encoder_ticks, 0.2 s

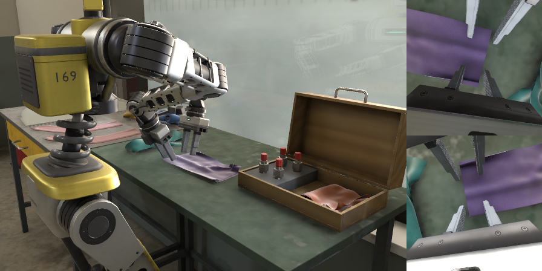R joints 71 -20 -113 83 -130 85 -67, 325 149 780, 44 -6 -89, 0 -100 6, 42. L joints 75 33 -101 84 95 -77 -131, 409 146 779, -30 -6 -95, 0 100 -6, 42. Torso joints 402. Base. Camera -343 -896 1207, 59 76 -28, 78 -62 -1
2860,1818,757,2994,571,3017,1291,42,2898,2421,894,3006,3128,1169,563,42,402,0,0,2048

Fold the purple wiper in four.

2859,1818,756,2993,570,3015,1291,42,2896,2420,894,3006,3127,1170,563,42,402,0,0,2048
